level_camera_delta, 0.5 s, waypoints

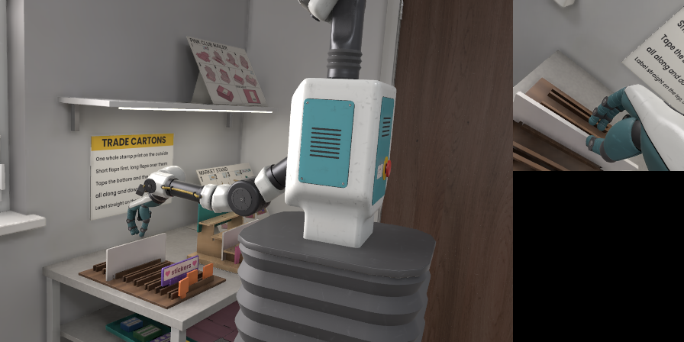R -353 436 1461, -5 100 4, -84 -7 54, 14, tips 15 33 125, 24 61 125, 6 61 125, -10 40 66, -21 39 59. Base. Camera 575, 1 15 99, 100 -6 0

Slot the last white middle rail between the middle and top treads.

R500536503499501502501t500500500i500501500m499501500r500500500l500500500 B500500500
